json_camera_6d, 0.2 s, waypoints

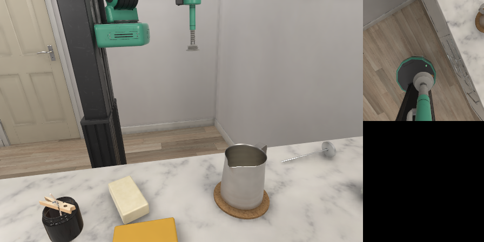R 36 -226 684, 3 90 43, -23 42 -88, 40. Camera 360, -3 -91 -42
{"arm": {"position": [0.036, -0.226, 0.684], "rotation": [0.972, 0.069, -0.224, -0.232, 0.424, -0.876], "gripper": 0.040}}

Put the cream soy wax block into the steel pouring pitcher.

{"arm": {"position": [0.018, -0.201, 0.658], "rotation": [0.921, 0.136, -0.366, -0.389, 0.398, -0.830], "gripper": 0.040}}
